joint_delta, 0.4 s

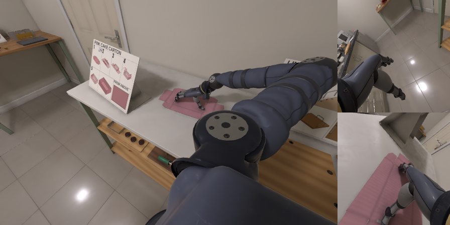R joints 74 118 -106 100 127 -28 -52, 289 -607 -3, 3 0 -100, 99 11 3, 96, tips 14 -36 106, 21 130 107, 5 128 109, -13 131 104, -31 125 83. L joints 33 12 -2 119 13 -114 9, 531 238 119, 0 0 -100, -100 0 0, 96, tips 15 12 123, 21 -106 124, 4 -106 125, -13 -107 122, -28 -104 102. Torso joints 692. Base. Head -58 46. Camera 92 -68 525, 37 -59 -72, -85 -53 0

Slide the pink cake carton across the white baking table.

R501502497522495495490500t502501501i500500500m500502499l500500500 B500500500
